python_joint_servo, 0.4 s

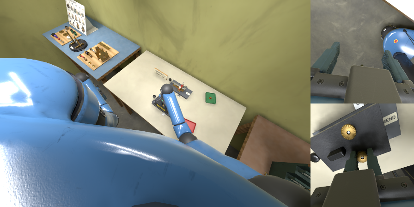R joints -40 19 84 0 -103 71, 439 89 95, 0 0 -100, -52 -86 0, 23. L joints 60 15 95 0 -110 -60, 300 597 123, 0 0 -100, 0 -100 0, 94. Torso joints 801. Base. Camera 88 24 855, 40 16 -90, 38 -93 0
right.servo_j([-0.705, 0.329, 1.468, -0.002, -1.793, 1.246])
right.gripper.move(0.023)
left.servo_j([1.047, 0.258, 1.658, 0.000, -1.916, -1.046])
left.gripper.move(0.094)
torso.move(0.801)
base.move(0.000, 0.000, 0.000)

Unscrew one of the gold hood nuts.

right.servo_j([-0.704, 0.327, 1.473, 0.001, -1.796, 0.443])
right.gripper.move(0.000)
left.servo_j([1.048, 0.257, 1.659, 0.000, -1.916, -1.047])
